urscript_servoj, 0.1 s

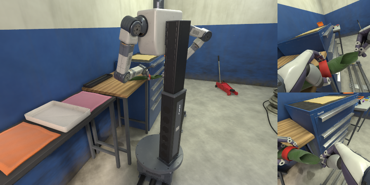R joints -63 66 -8 118 -55 -28 171, 254 -350 860, 31 55 -77, 76 -63 -14, 0, tips 14 51 123, 26 51 126, 5 38 120, -10 43 55, -22 42 51. L joints 19 5 -75 87 -2 -31 50, 348 -233 860, -2 -47 -88, -73 60 -31, 51, tips 16 -12 125, 24 -79 125, 6 -78 126, -10 -43 56, -22 -42 51. Torso joints 848. Base. Camera -636 848 1343, 66 -63 -41, -70 -72 -3
servoj([-1.0913, 1.1506, -0.1347, 2.0544, -0.9668, -0.4826, 2.9912]) # right
rq_move(255) # right
set_thumb([0.014, 0.051, 0.123]) # right
set_index([0.026, 0.051, 0.126]) # right
set_middle([0.005, 0.038, 0.120]) # right
set_ring([-0.010, 0.043, 0.055]) # right
set_little([-0.022, 0.042, 0.051]) # right
servoj([0.3251, 0.0841, -1.3033, 1.5152, -0.0435, -0.5412, 0.8783]) # left
rq_move(119) # left
set_thumb([0.016, -0.012, 0.125]) # left
set_index([0.024, -0.079, 0.125]) # left
set_middle([0.006, -0.078, 0.126]) # left
set_ring([-0.010, -0.043, 0.056]) # left
set_little([-0.022, -0.042, 0.051]) # left
set_torso([0.848])
set_base([0.000, 0.000, 0.0000])

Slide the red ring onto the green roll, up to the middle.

servoj([-1.1325, 0.8099, 0.1418, 1.9679, -1.1012, -0.0674, 2.9840]) # right
set_thumb([0.019, 0.078, 0.109]) # right
set_index([0.018, 0.032, 0.117]) # right
set_middle([0.004, 0.033, 0.117]) # right
servoj([0.3261, 0.0851, -1.3036, 1.5159, -0.0430, -0.5410, 0.8781]) # left
rq_move(158) # left
set_thumb([0.017, -0.048, 0.116]) # left
set_index([0.023, -0.061, 0.122]) # left
set_middle([0.005, -0.059, 0.120]) # left
set_ring([-0.010, -0.042, 0.056]) # left
set_little([-0.021, -0.041, 0.051]) # left
set_base([0.000, 0.000, -0.0001])
